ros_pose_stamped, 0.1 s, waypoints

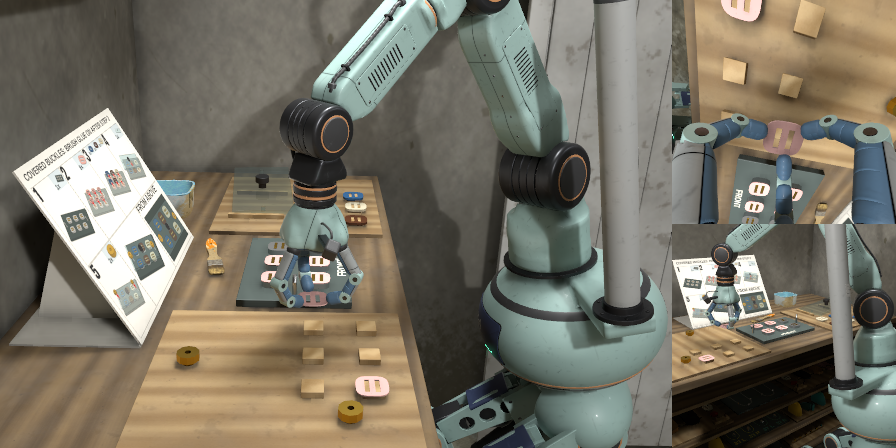R 366 275 79, 0 0 -100, 97 -26 0, 40, tips 0 -28 133, 24 14 132, -24 14 133. Base. Camera 361 1170 539, -3 -93 -36, -100 2 3
pose: {position: {x: 0.3662, y: 0.2749, z: 0.0787}, orientation: {x: -0.794, y: -0.608, z: -0.003, w: 0.001}}
gripper: {position: 0.0400}
thumb: {thumb_x: 0.0000, thumb_y: -0.0279, thumb_z: 0.1328}
index: {index_x: 0.0242, index_y: 0.0143, index_z: 0.1324}
middle: {middle_x: -0.0242, middle_y: 0.0141, middle_z: 0.1327}
base: {forward: 0.0000, left: 0.0000, turn_left: 0.000}

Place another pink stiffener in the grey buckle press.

pose: {position: {x: 0.3653, y: 0.2010, z: 0.0785}, orientation: {x: -0.792, y: -0.610, z: 0.003, w: 0.003}}
gripper: {position: 0.0251}
thumb: {thumb_x: 0.0000, thumb_y: -0.0230, thumb_z: 0.1304}
index: {index_x: 0.0202, index_y: 0.0115, index_z: 0.1309}
middle: {middle_x: -0.0200, middle_y: 0.0115, middle_z: 0.1312}
base: {forward: -0.0011, left: -0.0006, turn_left: 0.000}
